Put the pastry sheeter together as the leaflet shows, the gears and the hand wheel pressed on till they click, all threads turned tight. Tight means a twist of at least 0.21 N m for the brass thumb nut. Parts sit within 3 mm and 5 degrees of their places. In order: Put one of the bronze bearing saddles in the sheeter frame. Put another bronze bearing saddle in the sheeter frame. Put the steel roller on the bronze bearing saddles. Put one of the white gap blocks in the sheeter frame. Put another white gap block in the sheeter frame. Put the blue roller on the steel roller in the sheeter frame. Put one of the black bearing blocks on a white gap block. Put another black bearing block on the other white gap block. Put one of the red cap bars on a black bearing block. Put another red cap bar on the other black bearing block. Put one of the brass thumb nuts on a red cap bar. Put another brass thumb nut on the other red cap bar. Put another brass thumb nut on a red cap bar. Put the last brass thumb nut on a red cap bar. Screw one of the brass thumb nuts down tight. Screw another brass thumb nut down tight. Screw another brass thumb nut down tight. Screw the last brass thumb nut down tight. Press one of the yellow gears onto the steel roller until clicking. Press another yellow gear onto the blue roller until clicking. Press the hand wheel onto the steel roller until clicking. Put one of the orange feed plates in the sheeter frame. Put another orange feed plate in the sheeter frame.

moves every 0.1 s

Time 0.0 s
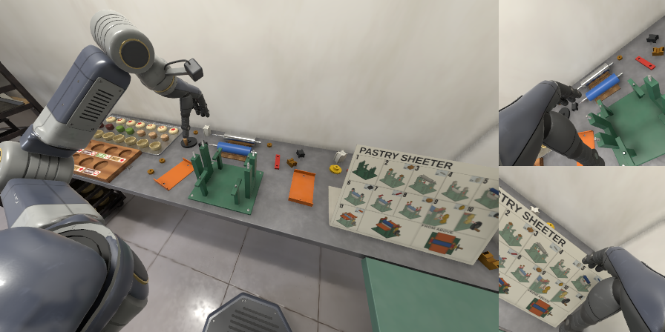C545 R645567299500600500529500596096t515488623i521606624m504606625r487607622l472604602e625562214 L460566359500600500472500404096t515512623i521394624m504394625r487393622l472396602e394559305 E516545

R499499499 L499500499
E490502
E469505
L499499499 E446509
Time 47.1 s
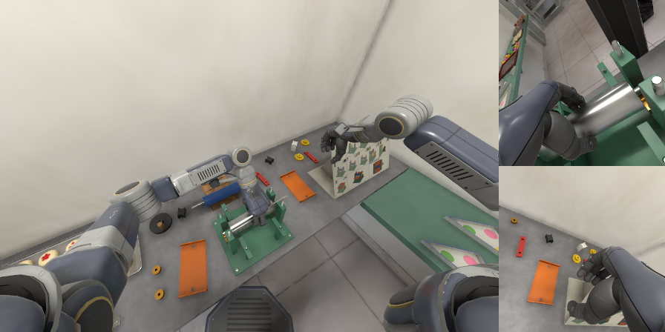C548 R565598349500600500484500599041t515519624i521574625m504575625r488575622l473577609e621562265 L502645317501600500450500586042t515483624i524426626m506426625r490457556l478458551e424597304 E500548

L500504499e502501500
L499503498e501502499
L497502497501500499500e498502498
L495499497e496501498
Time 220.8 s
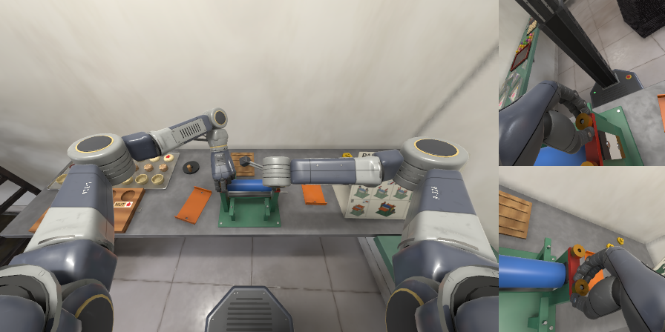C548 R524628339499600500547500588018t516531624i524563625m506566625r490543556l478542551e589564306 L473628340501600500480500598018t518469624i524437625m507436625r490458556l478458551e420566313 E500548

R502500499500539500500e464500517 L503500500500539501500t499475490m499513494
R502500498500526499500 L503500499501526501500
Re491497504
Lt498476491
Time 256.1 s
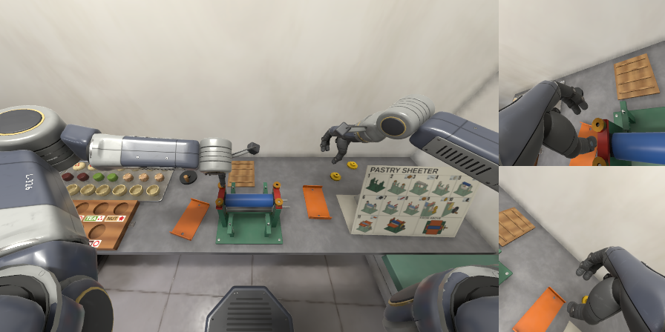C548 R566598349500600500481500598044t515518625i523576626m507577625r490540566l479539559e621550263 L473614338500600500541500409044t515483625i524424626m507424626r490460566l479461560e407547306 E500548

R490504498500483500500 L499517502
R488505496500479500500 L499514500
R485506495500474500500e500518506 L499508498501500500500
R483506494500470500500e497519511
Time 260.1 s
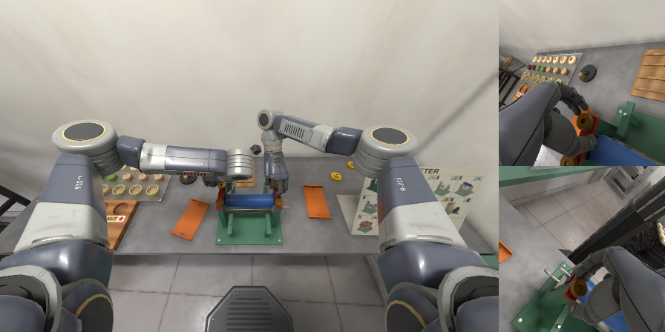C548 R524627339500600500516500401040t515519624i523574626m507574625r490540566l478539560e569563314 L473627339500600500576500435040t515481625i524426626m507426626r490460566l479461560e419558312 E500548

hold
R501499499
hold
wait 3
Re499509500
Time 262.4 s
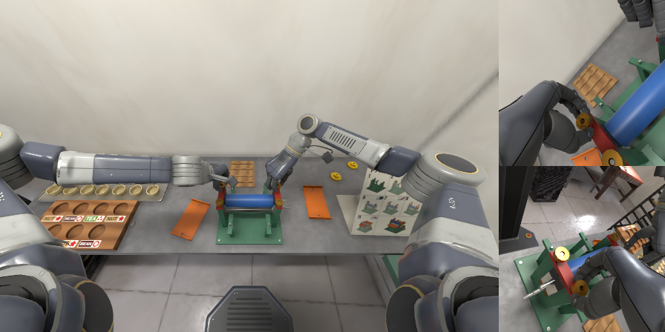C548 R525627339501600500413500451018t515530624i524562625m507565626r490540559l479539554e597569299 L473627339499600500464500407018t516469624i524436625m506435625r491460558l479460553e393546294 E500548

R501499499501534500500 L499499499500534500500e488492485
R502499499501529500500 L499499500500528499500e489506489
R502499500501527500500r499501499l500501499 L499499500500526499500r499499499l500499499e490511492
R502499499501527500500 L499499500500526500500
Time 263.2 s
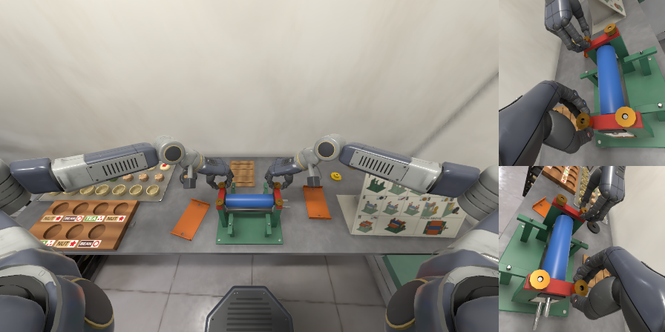C548 R524627338500600500407500536018t515531624i524562625m507565626r490542556l478542551e611561286 L472627339499600501405500467018t516469624i524436625m507435625r490457556l478458551e386560288 E500548

R503500499501532499500 L500499500499532500500
R503500499501530499500e496475502 L500499500500530500500
R503500498500528499500 L500499500500529500500t499476491
R503500498500530499500 L500499500499530500500
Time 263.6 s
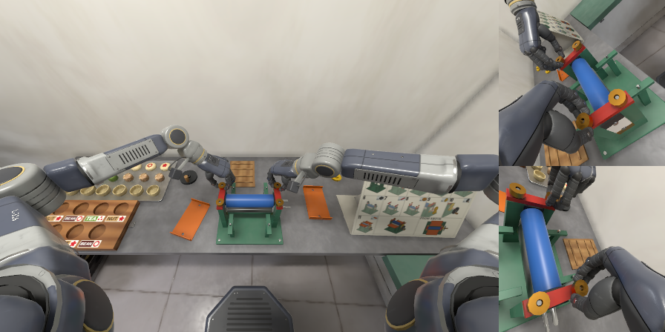C548 R525627338500600500432500573018t515531624i524562625m507565626r490542556l478542551e610551286 L473627339500600501401500513018t516469624i524436625m507435625r490457556l478458551e391569293 E500548

R502500498500533499500 L500499500499533501500e525503524
R502500498500537499500 L501499500499536501500
R502500498500540499500 L501499500500539501500
R502500498500541499500e476516526 L501499500500540500500e537492527
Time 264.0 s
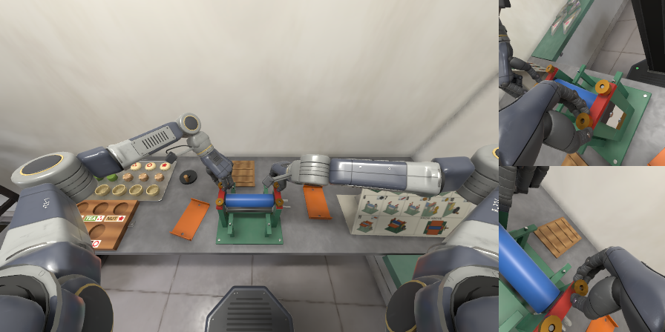C548 R524627338500600500479500598018t516531624i524562625m507565626r490542556l478542551e605557293 L472627339500600501421500561018t515469624i524436625m507435625r490457556l478458551e402570303 E500548

R502500498501541499500 L501499500499541501500
R502500498500542499500e464512530 L501499500500541501500e541492523
R502500498500542499500 L502499500500541501500
R501500497500541499500e462514523 L502499500500541501500e538492515
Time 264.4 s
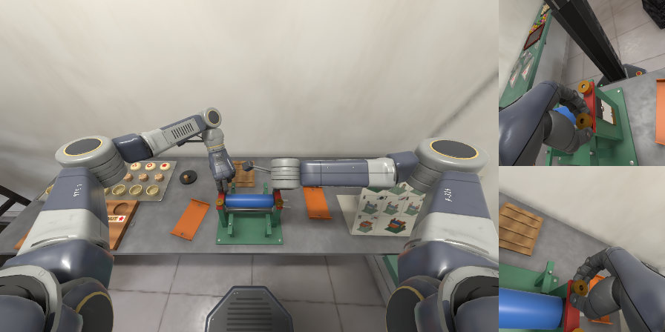C548 R524627339499600501539500592018t516531624i524562625m507565626r490542556l478542551e591563304 L473627340501600501471500596018t515468624i524436625m507434625r490457556l478458551e417566312 E500548

R501500497499541499500e462504520 L502499499500541501500
R501500497499535499500e468491516 L502499499500535501500
R501499497500519499500 L502499499500519501500
R501499496500506499500
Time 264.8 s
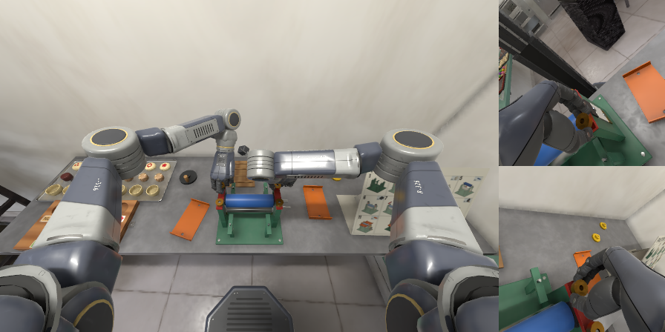C548 R524627338500600501577500564018t516531624i524562625m507565626r490542556l478542551e579562310 L473627340501600500518500598018t515468624i524436625m507434625r490457556l478458551e427563315 E500548

hold
hold
Rt501530488i497483494m499481491r500501499 Lt500472488i498516494m499517493
Rt501531486i497482493 Lt501471488i498517494e504507501
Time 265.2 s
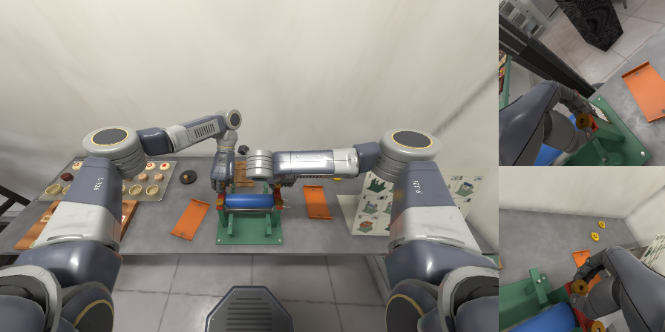C548 R524627338500600501577499563018t517531624i524562625m507565626r490542556l478542551e579562310 L473627339500600500518500598018t514468624i524436625m507434625r490457556l478458551e427563315 E500548

Rm499480490 Li497517494e503514500
Rt500524491i498486495m499485493 Lt501478492i497512496m499514495
Rt500508498i499495499m499495498e499494501 Lt500492498i499504499m500505499
R501500497499499500500t500499500i500501500m499501500 Lt500501500i500499500m500499500
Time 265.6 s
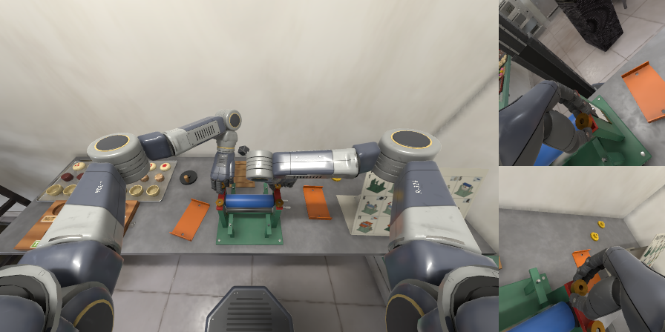C548 R524627338500600501577499563018t517531624i524563626m507565626r490543556l478542551e578561311 L473628340500600500518500598018t514468624i524436625m506434626r490457556l478458551e427567314 E500548

R501500497499498500500t500498500i499502500m500502500e499491500 L502499499500498500500t500502500i500498500m500498500e503496501
R501500497499498499500t500497500i499503500m500503500e499489500 Lt500503500i500497500m500497500e502493500
R501500498500495499500t499496500i499503500m500504500e502492499 L501499498500495501500t500504500i500496500m500497500
R501499498500490500500t499490500i500510499m500509499r500497503l500498504 L500499498500490501500t500510500i500491500m500492499r500502504l501502502e498497500
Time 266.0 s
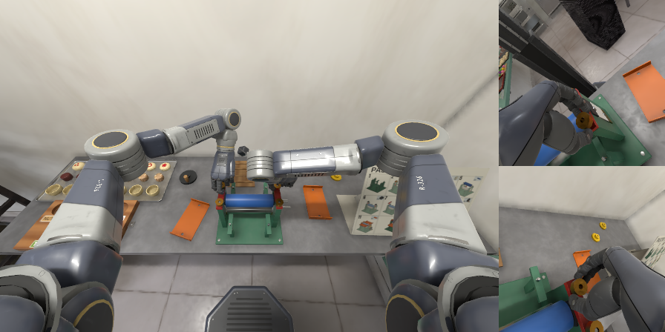C548 R524626338500600501575499567025t517528624i523567626m507569626r490543556l478542551e578556311 L473626340500600501514499599025t514472624i525432625m506430626r490457556l478458551e427565315 E500548

R501499498500476500500t499492500i500510499m500506499r500498506l500499503 L500499498500476500500i499492500m500494500r500501503l500501503
R501499499500462500500t499494500i500506499r500499505l501498506e531494485 L499499498500462500500t501507501i499495500m500497500r500502507l501502506e475504492
R501500498500456500500t499498500i500501500m499500500r500500503 L499500497500456499500i499500500r500500504l500501503
R500499498500455500500r500501504l500500503 L499499498500455499500i500501500r500501503l501502503e464506484
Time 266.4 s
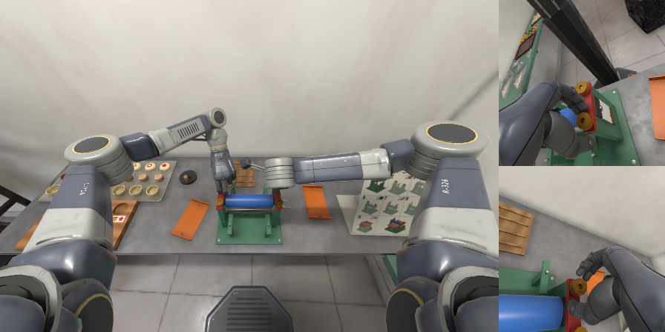C548 R524627338500600500534500594040t516520624i523575625m507575625r490541561l479540556e590555304 L473627340499600501466499594040t514481624i524425625m506425626r490459562l479460556e416567311 E500548

R500499498500454500500l500500502 L499499498500455499500r500500502l500501503
R501499499500455500500l500500502e534486469 L498499499500455500500
R501500499500456500500r500500502 L499499498500455500500r500500502
R501500499500457501500e517478477 L499499498500457499500r500500502
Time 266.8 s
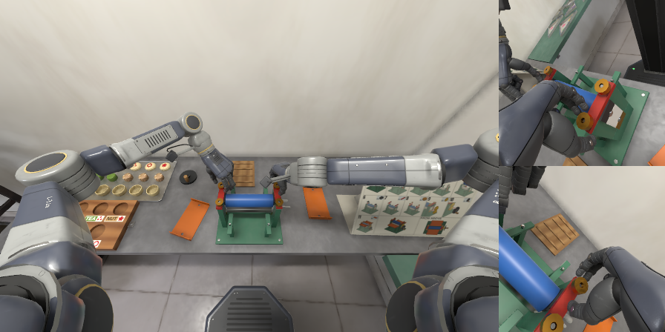C548 R525627338501600499467501595040t515519624i524575625m506574625r490541565l478540559e604548292 L472627340499600500414499551040t515481625i524426625m506425626r490459564l478461559e399569301 E500548

R501498500500463501500r500499501e509483485 L500499498500463499500
R501498501500470501500r500499501e510499489 L500500498500470500500r500501501
R501499501500473501500 L500500499500473500500r500501501
R501500501500473500500 L500500499500474500500
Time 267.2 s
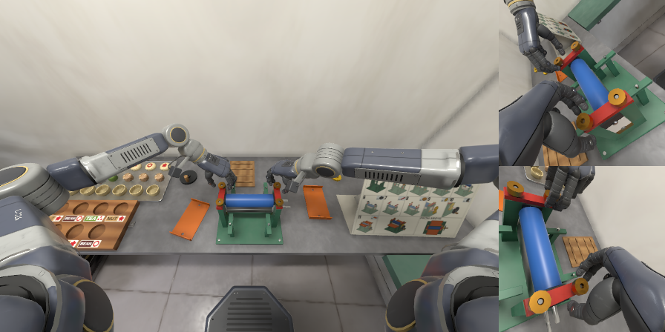C548 R525627338500600500427501568040t515519624i524575625m506574625r490540566l478540559e608545287 L472627339500600500400500504040t515481625i524426625m506425626r490460566l478461559e390569292 E500548

R500499501501473500500e506525499 L500499499500473500500
R500499499500472500500 L500499498500473500500
R500499498500472500500e500533504 L500500498501473500500e493477494
R500500498500472501500 L500500498501472500500
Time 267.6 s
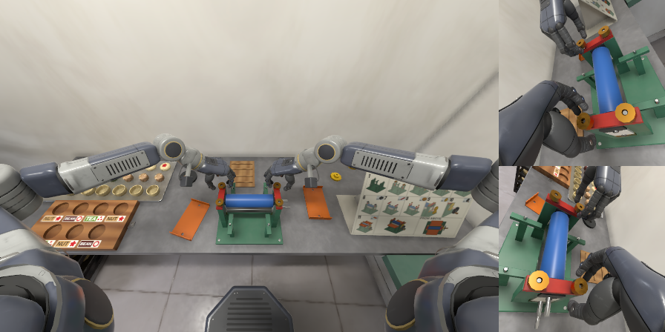C548 R525627338501600500406501533040t515519624i524575625m506574625r490540566l478540559e610557286 L472627339499600500407499464040t515481625i524426625m506425626r490460566l478461559e385562288 E500548

R500500499500472500500 L500499499500472500500
R500500500501472500500e488516514 L500499499500473499500e508466505
R500499500501472500500 L501500498500473499500
R500499500500473500500 L501500497500473500500
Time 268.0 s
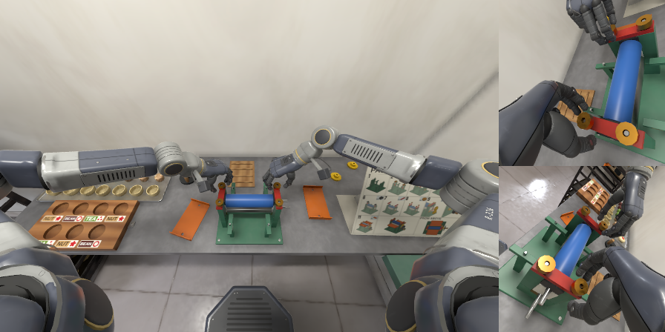C548 R525627339500600500400500497040t515519624i524575625m506574625r490540566l478540559e606566291 L472627339499600500425500434040t515481625i524426625m506425626r490460566l478461559e387548289 E500548

R500500499500473499500 L501500498500472500500
R500500499500468499500e476502522 L501499499500467500500e507515513
R499500500500461500500 L501499500500460499500
R499499500500456500500e462498528 L500499500501455500500e526518528
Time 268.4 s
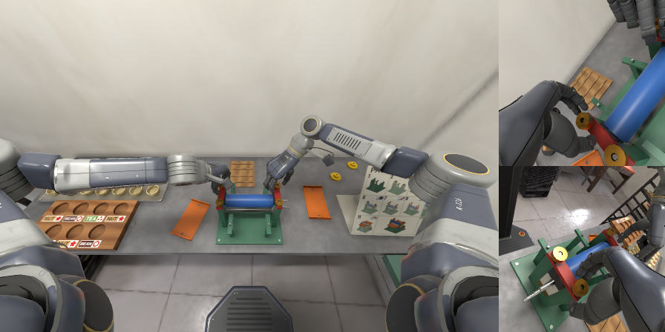C548 R525627339500600500416500445040t515519624i524575625m506574625r490540566l478540559e596568300 L473628339500600500470500404040t515481625i524426625m506425626r490460566l478461559e391554294 E500548

R499500500500455499500 L501499500501454500500
R500500500500455499500e458494523 L501499500500454500500e539513531
R500499499500455500500 L501500499500454500500
R500499498500455500500e461492517 L501500498500455501500e541516524
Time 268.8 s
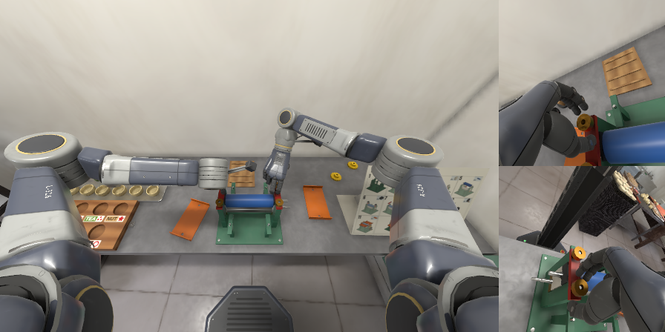C548 R525627339500600500470500405040t515519624i524575625m506574625r490540566l478540559e579566310 L473627339501600501538500407040t515481625i524426625m506425626r490460566l478461559e406561306 E500548

R499499498500455500500 L501500498499455501500e540508521
R499499499501467500500 L501499498499466500500e532496515
R500499499501485499500 L501499499500484500500
hold
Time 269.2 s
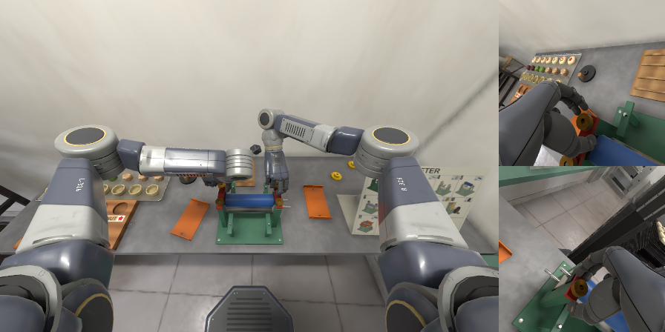C548 R525626339500600500516500401040t515519624i524575625m506574625r490540566l478540559e569562313 L473626339500600501576500435040t515481625i524426625m506425626r490460566l478461559e418561312 E500548

R500500498500500500500
Rm500499500 L500500498t500498500i500501500m500502500
R500500499t500509500i500491500m500491500 Lt500489500i500509500m500510500
R500499499500501500500t500511500i500488500m500488500 L500500499500501500500t500487500i500512500m500513500e501494501
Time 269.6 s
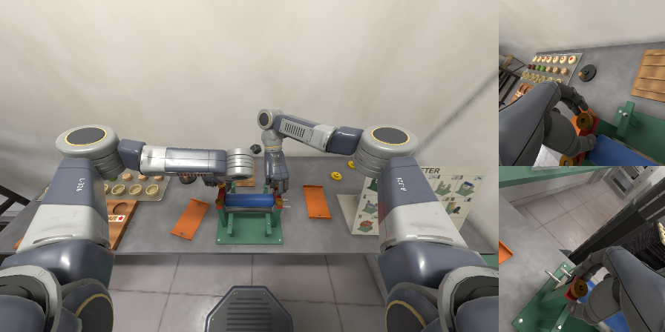C548 R524626339500600500517500401040t515519624i524574625m506574625r490540566l478540559e569562314 L473626339500600500576500435038t515480625i524426625m506426626r490460566l478461559e419561312 E500548

R500499499500502500500t500511500i500488500m500488500 L500500499500502500500t500487500i500513500m500513500
R500500499500503500500t500510500i500495500m500495500 L500499499500503500500t500497499i499501500m500502499e501487500
R501500499500508500500t500499500i500499500m500498499 L500500498500508500500t501489496i499504498m500504497r500500498l501499499e497488498
R501500499500514500500t501510497i499495498m500494497r500500498l501500499 L501500498500514500500t502478491i498509496m499509494r500500497l501500497
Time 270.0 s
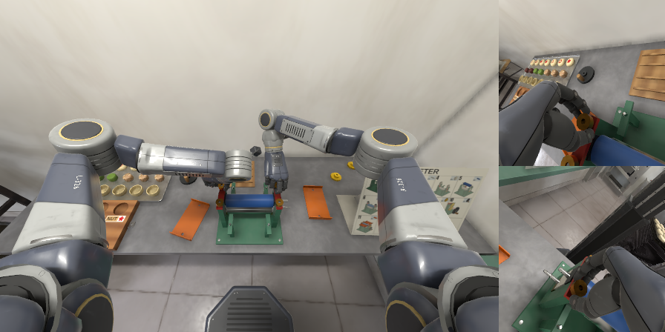C548 R525627339500600500513500401021t515528625i524564626m506565626r490540566l478540559e570564313 L473627339500600500574500432021t515471625i524434626m506435626r490460566l478461559e418557312 E500548

R500500499501523500500t502520492i498490496m500488494r500500497l501500497e515504495 L500499499500523500500i498511496m499510495
R500499499501533500500t503527490i498487496m499486494 L500499499500533500500t501483494m500511496r500500497l501500497e473493487
R501499499500539501500t502524491i498488496m499485494r500500497 L499498499500539500500r500500497
R501499499500541501500t502525491i498487496m499484494r500500497l500500498 L499499499500541500500l501499498
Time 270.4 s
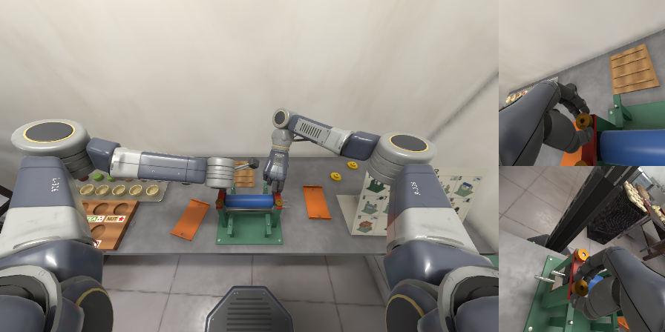C548 R525628339500600500466500406018t516531624i524563625m506565625r490540563l479540556e580566310 L473628339500600500534500406018t516469624i524435625m506435625r490460562l479461555e407554306 E500548

R501499499501541500500t502522492i498488496m500485494l500500498e535506482 L499499499500541500500t500482494r500500497l500500498e466489474
R501499499501541500500t502525490i498487495m500484493r500500497l500500498 L500499499500540500500t500479493i499511497l500500498
R501499499501542500500r500500497l500501498e534502477 L500499499500540500500t500477491i498513496m500512495r500500497l500500498e472486473
R501499500500542501500i498487496l500501498 L499499498500541500500t501474490i498514496m499513495l500499498
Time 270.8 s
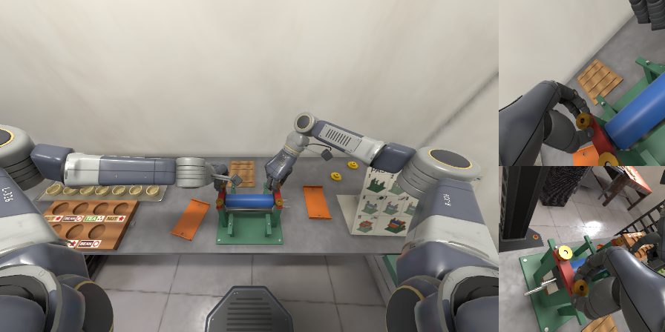C548 R525627339501600500418501443018t515530624i524562625m507564625r490540559l479540554e595567301 L473628339499600500473500404018t516469624i524435625m506435625r491460559l479460553e394549296 E500548

R502499500500537501500r500501498l500501498e528497477 L499499499500537500500r499499498
R502499499501531500500 L500499499500531499500e491496488
R502499499501528500500 L500499499499527499500l500499499e491505492
R501499500501527500500r499501499l500501499 L499499500499526500500t500475490r500499499
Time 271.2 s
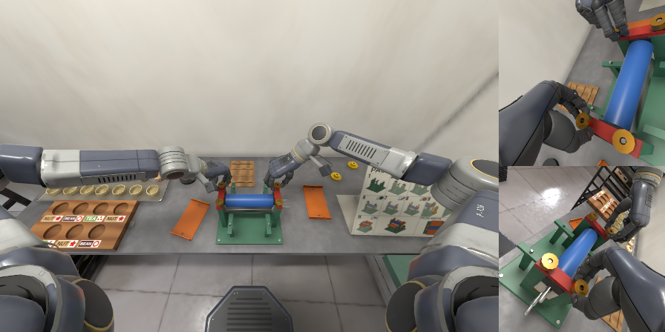C548 R525628338500600500401500489018t515531624i524562625m507565626r491541558l478541552e605565292 L472628339500600500431500428017t516468624i524435625m505436625r490459557l479459552e389546289 E500548

R502499499501527500500 L500499500500527500500t500478492i498513496m501512495
R502499499501527500500 L500499500500527500500t500476490i498514495m501514494r500498499l500499500e493525498
R502500499500527499500t503525491m498483493r500501499 L500499500500527500500
R502500499500527499500e500466497 L500499499500528500500t500478492i497512496m500512495
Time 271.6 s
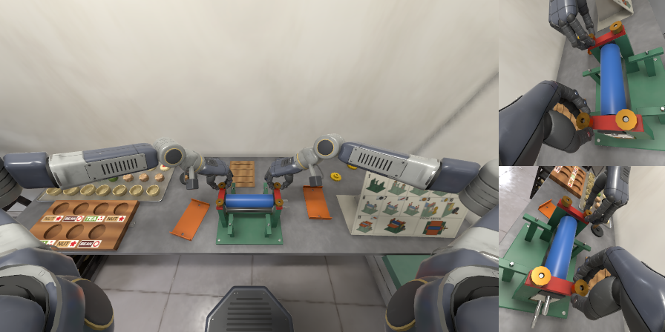C548 R525628338500600500404500529018t515531624i524562625m507565626r490542557l478542551e610559287 L472628339500600500408500460017t515468624i525436625m506436625r490458556l478458551e386555289 E500548

R502500499501528499500e498477499 L500499499500528500500t500475490i497513495m499513494e504528507
R503500499501528499500e492464502 L500499499500528500500
R503500499500527500500e491469504 L500499500500527500500
R502500498500525499500e498496502 L500499500500526500500
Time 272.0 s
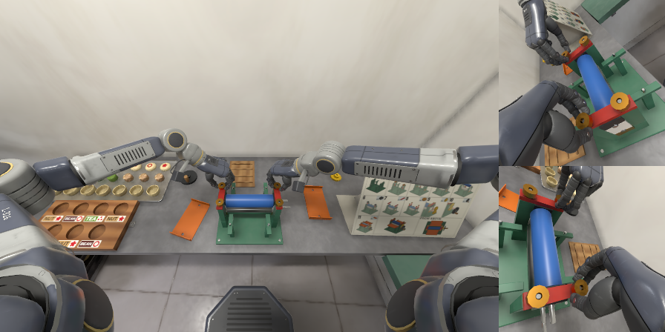C548 R525628338500600500424500565018t516531624i524563625m506564626r490542556l478542551e608546287 L472628339501600500400501501017t515468624i524435625m505436625r490458556l478458551e389565292 E500548

R502501498500528499500e505526501 L501499500501528501500t500482494i498511497m501510496r500499499l500500499
R503501498500534499500 L501499500501534501500t500480493i498512497m501512496
R503500498500540499500 L501499500500539501500t500477491i497513496m501513495e530502526
R502500498500542499500 L501499500500541501500t501475490i497514495m500514494
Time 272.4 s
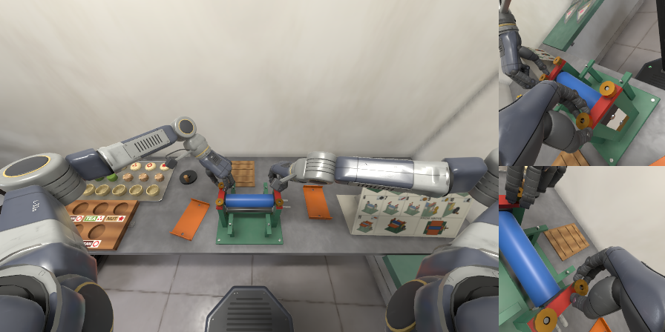C548 R524627338500600500464500593018t516531624i524563626m505565626r490542556l478542551e607555290 L472627339500600500412501548018t515468624i525435625m506435625r490457555l478458550e399567300 E500548

R502500498501542499500 L501499500501541501500l500500501e537497526
R502500498501541499500 L501499499501541501500
R502500498500541499500 L501499499500541501500e539493521
R502500498499542499500e462508527 L501499499500541501500t501477491i498513496m500513494l501500500
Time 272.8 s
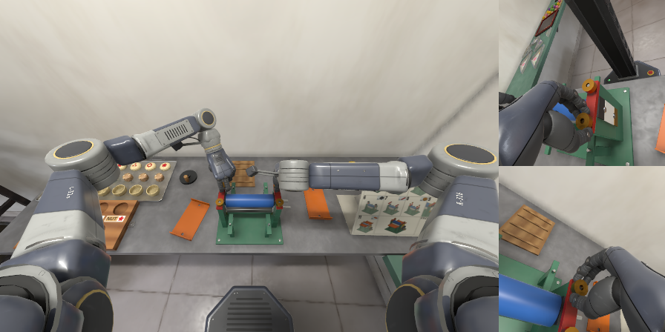C548 R524627338499600501524500597018t517531624i524563626m505564626r490542556l478542551e595563301 L473627339501600500456500590018t515468624i524436625m506435625r490457555l478458551e414566310 E500548

R501500498499542499500e459505525 L501499499501541501500t500483494i498509497m500510496
R501500497500541498500e462501521 L501499499501541501500t500482494i498510497
R501500497500535499500e467491516 L501498499500535501500t500479492i497512496m500512495
R501500497499519499500t500525490i498486495m500485493r500501499 L501499499500519500500
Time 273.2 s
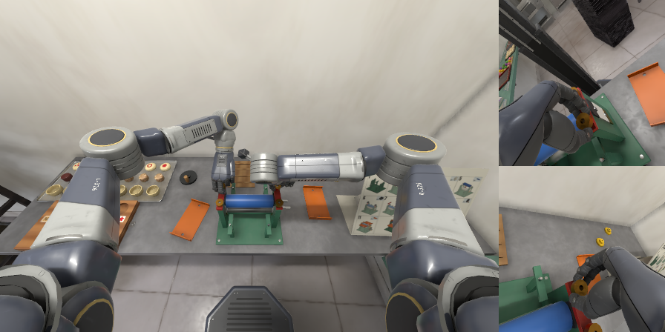C548 R524628338499600501574500567017t517530624i524562625m505564626r490542556l478542551e580563310 L473628339500600500513500599018t514469624i524435625m506435625r490457555l478458551e427563314 E500548

hold
Lt501479493
Lt500483495i498510497m500510496
Rt500530487i497484494m499483492 Lt501476491i498513496m499513495e503503501
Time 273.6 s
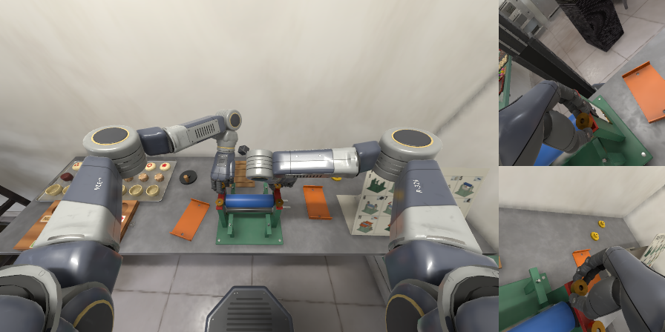C548 R524627338500600501577500563018t517530624i525562625m506564626r490543556l478542551e578562310 L473628339500600500518500598018t514469624i524435625m506435625r490457555l478458551e428563315 E500548

Rt500531486m499482491 Lt502470488i497516495m499516493e501509500
Lt503469486i497517494m499517492e502515500
Rt499524491i497488496m500486494 Lt502476491i498513496m500513495
Rt499508498i499496499m500495499 Lt501492498i499504499m500504499
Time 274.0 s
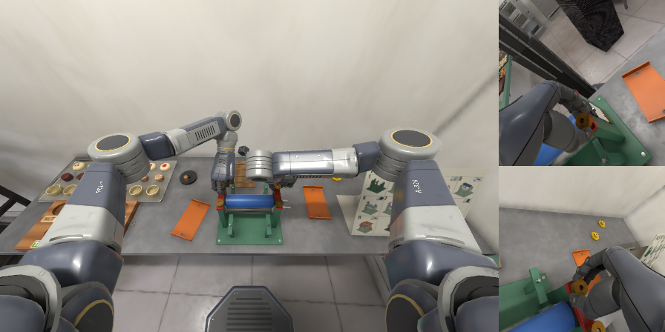C548 R524628338500600500577500563017t517531624i525562625m506564625r490543556l478542551e578562310 L473628339500600500518500598017t514468624i524435625m505435625r490457555l478458551e427567314 E500548

R501500497500499500500t500499500i500501500m500501500e499493500 Lt500501500i500499500m500499500e502500501
R501500497500498500500t500498500i500502500m500502500e500488500 L501499498501499500500t500503500i500497500m500498500
R501499497500497500500t500497500i500503500m500503500e500490500 L501499499500498500500t500503500i500497500m500497500e501496500
R501499498499495499500t500496500i500503500m500504500e502493499 L501499499500495500500t500504500i500496500m500496500e501493500
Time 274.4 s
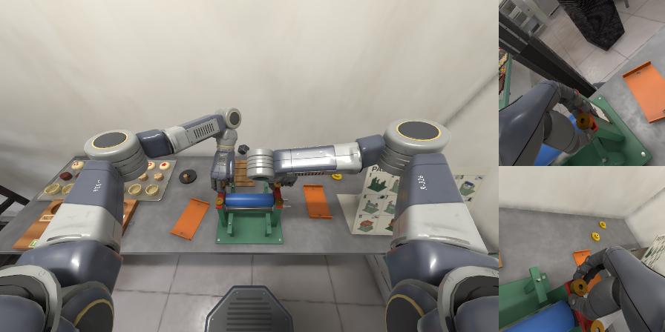C548 R524626338500600501576500565023t518528624i525566626m506566626r490543556l478542551e578557311 L473627339500600500516500599023t514471624i525432625m505433626r490457555l478458551e427565315 E500548

R501500499500490500500t498490500i499510499m500509499r500498504l501498502 L500500499500490500500t500510500i499491500m501492500r500502504l500502504e497495499
R500500499500476500500t498492500m500507499l500499503 L499500498500476500500t501509500i499491500m501494500r500501503l500501503
R500499499500462500500i499506500r500498507l501498506 L499500499500462500500i499496500r500502507l501502506e474505491
R500499498500456500500r500499505l500499504 L498500499500456500500r500501503l500500503
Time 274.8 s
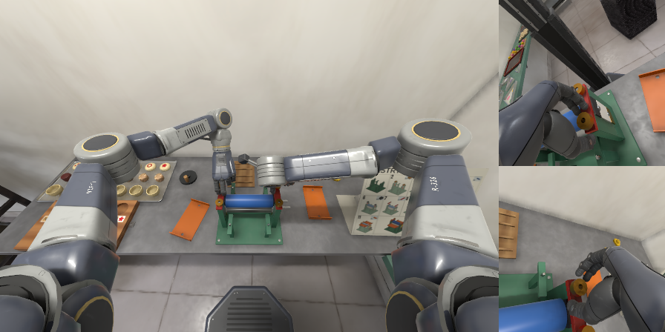C548 R524628338500600500557500582039t516520624i524574625m506574625r490541559l478541553e585555307 L473628340500600500490500599039t515480624i524424625m506426626r490458558l478459554e420566313 E500548

R501499498500455500500t499500500r500500504 L498499498500455500500i500502500r500503504l500500503
R501499498500454500500r500500502l500500502e540489470 L499499498500455500500r500502503l500500502
R501499499500455500500r500500502 L500499498500456500500r500500504
R501499499500459500500r500500502e525484474 L499499498500459499500
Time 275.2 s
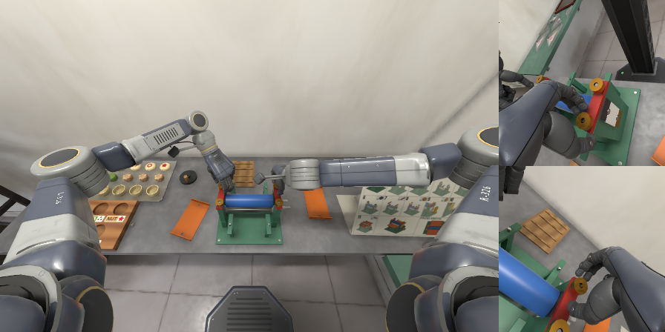C548 R525628338501600500484501599040t515519624i524574626m506574625r490540564l478540558e601550295 L472628340499600500424499565040t515481624i524425625m506426626r490461564l478460558e404569304 E500548

R501500499500463501500r500500502l500500501 L499499498500463499500r500499501l500500501
R501499500500467501500l500500501e512489484 L499499498500467500500r500500501
R501499501500471501500e509499489 L500500499500471500500
R501499500500473500500 L500500499501473500500l501501501
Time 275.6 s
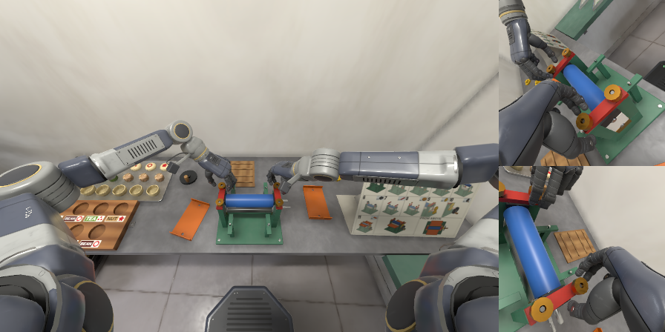C548 R525628338501600500438501578040t515519624i524574626m506574625r490540566l478540559e607545288 L472628339500600500402500520040t515481624i524425625m506426626r490460566l478460559e393570295 E500548

R501499500500474500500 L500499498501474500500
R500499500501474500500e505515498 L500499498500474500500e488491487
R499500499500474500500 L500500498500474500500
R500500499500473500500 L500500498500474500500e492481492
